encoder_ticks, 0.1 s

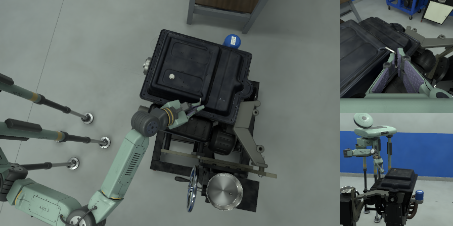R joints -31 103 -82 87 -114 59 48, 395 730 1034, 14 79 -60, 98 -18 0, 4. Torso joints 617. Camera 477 552 1885, -14 9 -99, 56 83 0
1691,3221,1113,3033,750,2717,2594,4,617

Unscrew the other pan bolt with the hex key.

1543,3252,1063,2954,616,2965,2903,0,617
